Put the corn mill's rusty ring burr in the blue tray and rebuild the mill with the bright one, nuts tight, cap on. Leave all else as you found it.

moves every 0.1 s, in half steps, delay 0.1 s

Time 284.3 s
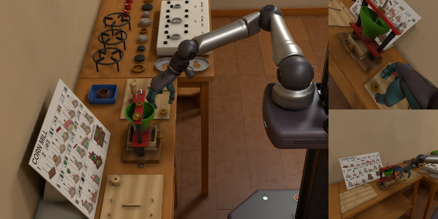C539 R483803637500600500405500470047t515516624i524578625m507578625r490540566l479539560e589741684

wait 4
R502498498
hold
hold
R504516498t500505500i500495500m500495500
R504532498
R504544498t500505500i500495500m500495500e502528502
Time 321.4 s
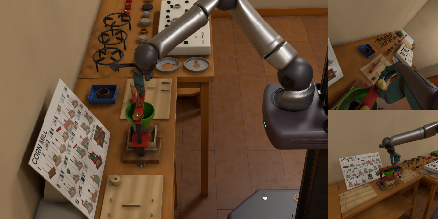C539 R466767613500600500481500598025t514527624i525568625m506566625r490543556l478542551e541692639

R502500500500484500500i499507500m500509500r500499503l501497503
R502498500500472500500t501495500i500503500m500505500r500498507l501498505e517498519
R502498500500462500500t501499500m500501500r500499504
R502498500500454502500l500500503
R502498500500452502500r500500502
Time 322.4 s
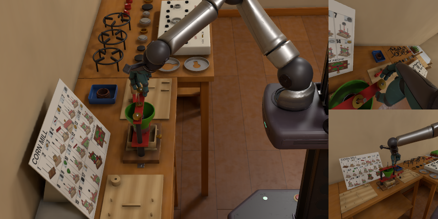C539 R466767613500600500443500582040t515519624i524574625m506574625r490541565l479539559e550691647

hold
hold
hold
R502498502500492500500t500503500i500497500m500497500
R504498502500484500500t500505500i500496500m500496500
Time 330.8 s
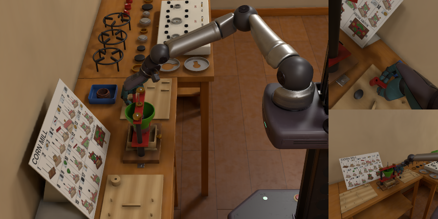C539 R455808647500600499401500490017t516534625i522566626m504565627r490540566l478539559e565736678

Ri499491499
Rt499505499i500490499m501487496
Rt499509497i500491499m501485494
Rt499514495i500491499m501484492
Rt498518493i499488497m501485491
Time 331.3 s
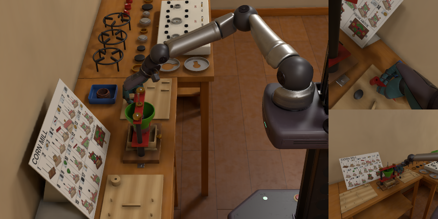C539 R455808647500600499401500490009t517533626i522559627m504556626r490540566l478539559e565736678

Rt498523491m500488492
Rt498528489m499489493
hold
hold
R502480500t496511498m503500500
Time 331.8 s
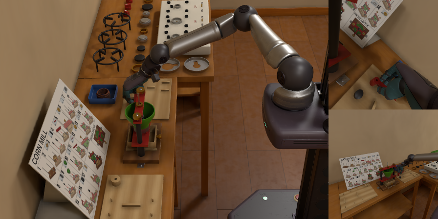C539 R455808647500600499401500490008t515534625i522558627m502556625r490540566l478539559e565736678

R502458500t497516497
R502436500500508500500t498521495m503498499e504462496
R502424498500520500500t502526492m502493496e502448492
R502412498500532500500t504530488m500490494e500432486
R502402498500542500500t505528488e499418480
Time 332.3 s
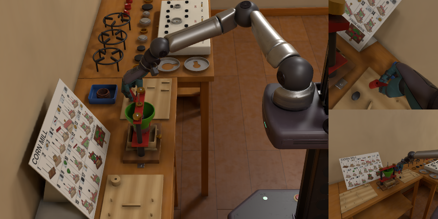C539 R455799647500600499400500495009t510536626i522557627m507562627r490540566l478539559e566732677

R502394498500548500500e497412474
R502392498500550500500e495412470
R502392498500550500500t502503498e493416466
R502392496502550500500t503504498e491418462
R504396494502552500500t505507497e489422458
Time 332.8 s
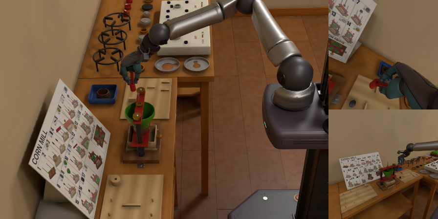C539 R455780647500600499404500526009t510534625i522556627m506561626r490540566l478539559e565716673

R506400490502552500500t506516495
R507406484500552500500t507524492m500494497
R509410478500552500500t508530490
R511416472500552500500e480440449
R513424466500550500500e476448447
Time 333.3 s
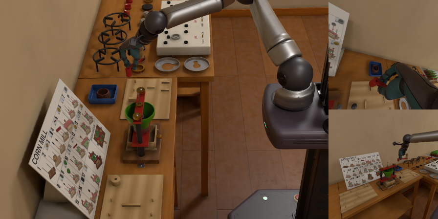C539 R456760644499600500420500560008t516537625i522560628m507560626r490540566l478539559e562698662

R517432459500550500500t499505499e474454447
R518438453500550500500t498506499e470456445
R522446445500552500500t498509498e468460441
R524454437500552500500t500516496e464464439
R528464429500552500500t502524492m500494496e460470439
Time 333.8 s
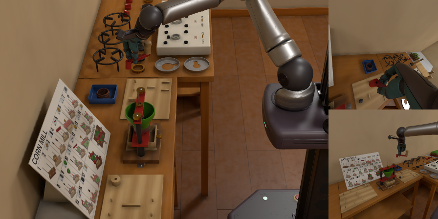C539 R459749636499600499442500582010t513532626i522556627m506557624r490540566l478539559e558691654

R529472421500550498500t503529488m500493496e458476437
R533480411500550498500e454482436
R535490403500550498500t499507498
R538500395502552500500t500509497e455474415
R542508388502550500500t502513496e463464399
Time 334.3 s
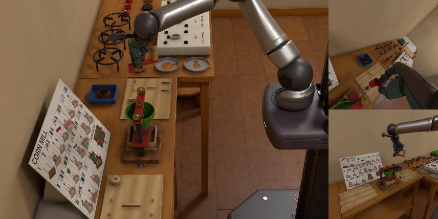C539 R465745618499600500476500597009t512533626i522555627m507558624r490540566l478539559e549686639

R540512391502546500500t504521494e472460391
R537512401500542500500t506527491e480464397
R529510421500534500500t507532488e485474414
R524506441498526500500e488486438
R515504465
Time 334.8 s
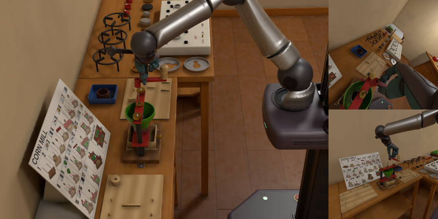C539 R471748600499600501503499600008t514536625i522559628m508560625r490540566l478539559e545679621

R509500484
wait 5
R502500502
hold
hold
R502500500502502498500
